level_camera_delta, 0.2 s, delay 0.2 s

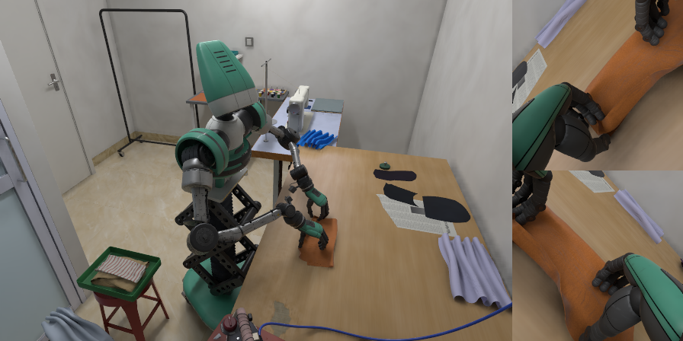R 225 912 957, 10 100 0, 100 -10 -1, 65, tips 8 -8 124, 21 73 125, 4 72 125, -13 73 122, -28 75 110. L 263 913 1131, 0 100 0, -85 0 52, 21, tips 15 -28 124, 21 -64 125, 4 -65 125, -12 -63 122, -27 -65 109. Base. Camera 1731, -1 51 86, 100 1 0

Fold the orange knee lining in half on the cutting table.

R500499500500500500501t500500500i500500500m500500500r500500500l500500500 L498499499500500500481t500489499i500507499m500505500r500506500l500506500 B500500500
